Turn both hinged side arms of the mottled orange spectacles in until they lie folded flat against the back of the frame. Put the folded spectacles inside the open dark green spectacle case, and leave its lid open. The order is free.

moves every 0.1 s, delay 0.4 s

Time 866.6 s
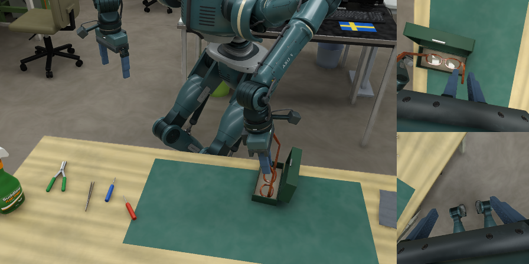C537 R434648527499600500433499574110e410602597 L546670437526596493471501404020e573577489

L509484495505499504500
L509483491506499505492
L505489485506499506500
L500498481506499507489
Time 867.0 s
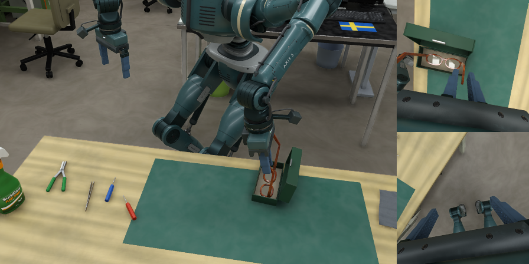C537 R434648527499600500433499574110e410602597 L546669436525597493471501404020e574578489

L497508484507499507500
L496515489506500506494
L496522497505500505500
L497526503504499505500
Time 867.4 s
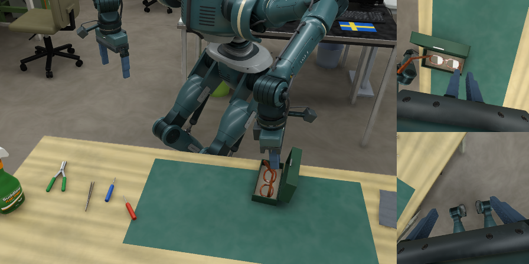C537 R434648527499600500433499574110e410602597 L549663432517598502472507404012e578580489

L500522508503499504500
L502514513
L504509518499500501500
L506507522498500501500
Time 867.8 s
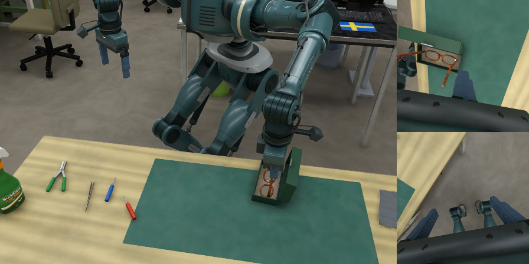C537 R434648527499600500433499574110e410602597 L548669428508599512472514405000e574588485

L508509525497500501500e528498514
L507513526496500501500e526497515
L506520524495500501500
L505525521494500502500
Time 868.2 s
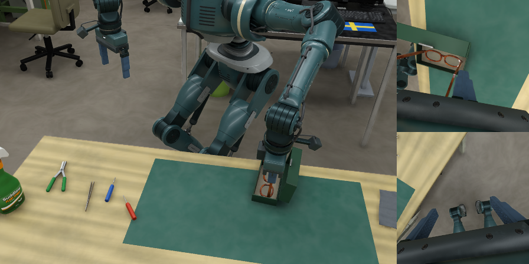C537 R434648527499600500433499574110e410602597 L549676433504599514472515405000e579591486

L503525514494500502500
L501521507495500501500
L501517503497500501500
L501512502
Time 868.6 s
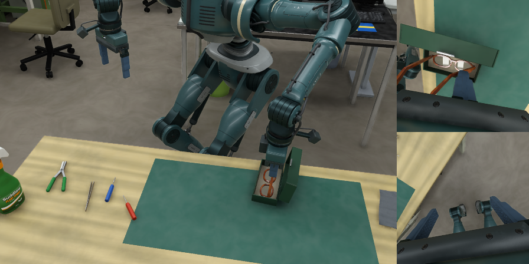C537 R434648527499600500433499574110e410602597 L552682444503600507472508404000e590590492

L501506501
hold
hold
hold
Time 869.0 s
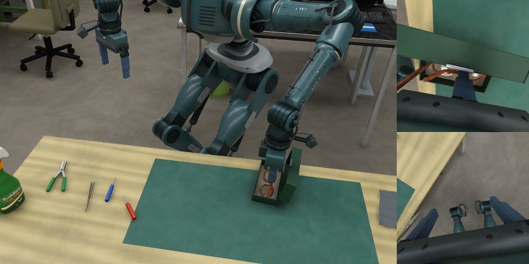C537 R434648527499600500433499574110e410602597 L553692448500600500472500404000e593592493

L500498500
L500492500
L501484500499500500500
L502471499
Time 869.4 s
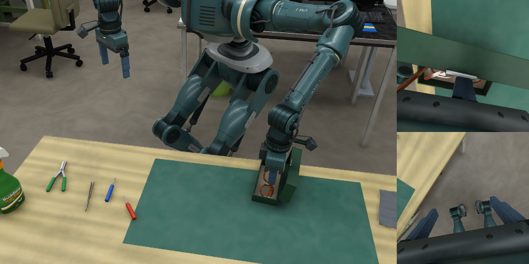C537 R434648527499600500433499574110e410602597 L553693448500600500472500404000e593593493

L503459499498500500500
L504454502498500501500
L505455505498500501500
L506463512497500501500
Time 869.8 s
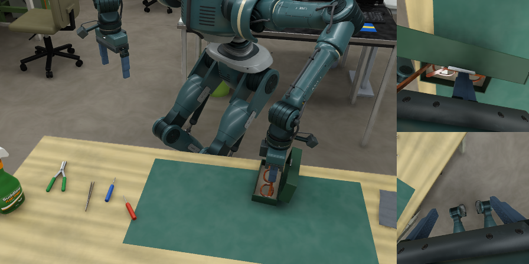C537 R434648527499600500433499574110e410602597 L553690448500600499472499404000e593589494

L508474522496500501500e504469529
L511486533495500501500
L512495539495500501500
L510502536496500501500
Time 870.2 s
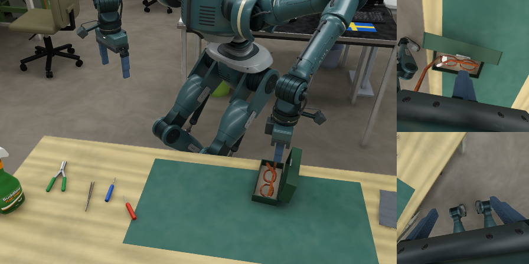C537 R434648527499600500433499574110e410602597 L555671449499600496472496404000e594576502

L507508529497500501500
L503517519
L500524510499500500500
L498525502
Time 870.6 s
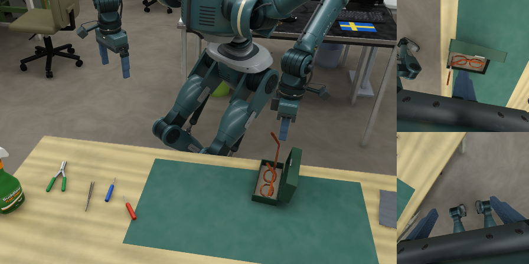C537 R434648527499600500433499574110e410602597 L559663462497599488472488405000e597563516

L496521496
L494513487501500500500
L493508479502500500500
L493507474504500499500
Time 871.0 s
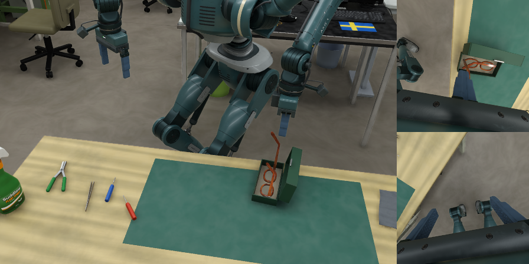C537 R435648527499600500433499574110e410602597 L561670471496599485472484405000e595560518

L492510473505500498500
L492516473505500498500
L492521475506500499500
L494522481506500499500
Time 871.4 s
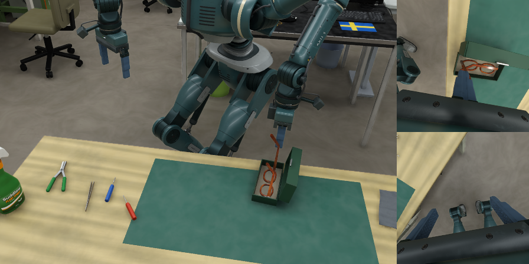C537 R434648527499600500433499574110e410602597 L559677466496599486472486405000e594566510

L496520488505500498500e498528484
L498515493
L499511497
L499506499
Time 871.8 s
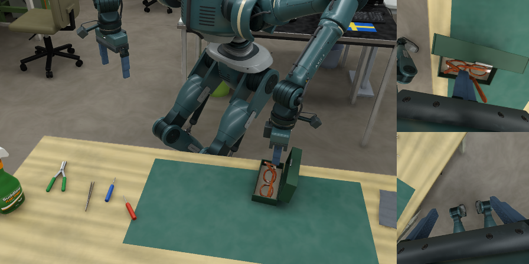C537 R434648527499600500433500574110e410602597 L555683454498600495472495404000e595580499

hold
L500501500
hold
L500500500
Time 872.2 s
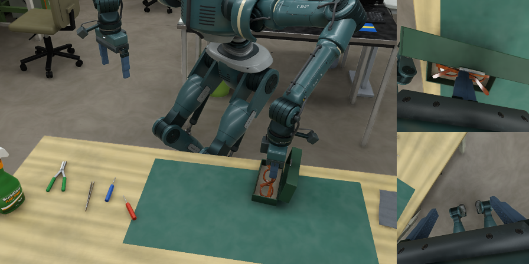C537 R434648527499600500433499574110e410601597 L554691451500600500472500404000e594590495

L499495500
L499487500
L499476501
L498467503501500500533
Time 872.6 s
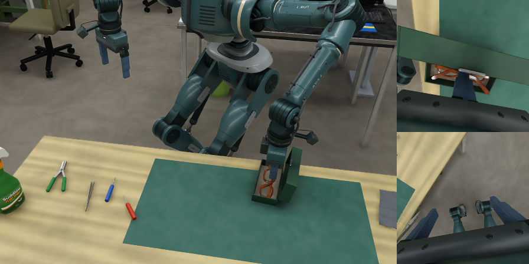C537 R434648527499600500433499574110e410602597 L554691451500600499472500404000e594590494

L497460505
L497458508500500500540
L497458510500501500540
L497461512500500500540
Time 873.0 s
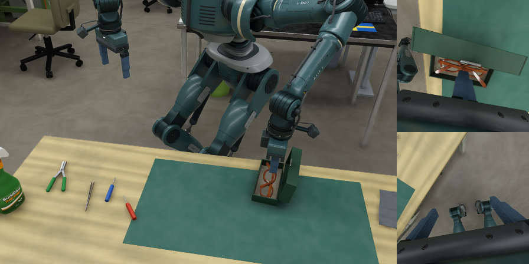C537 R434648527499600500433499574110e410602597 L553683451500600500472500404000e594586496

L497467511501500500540e500480517
L498473508501500500540
L498481505500500500540
L499488504500500500540
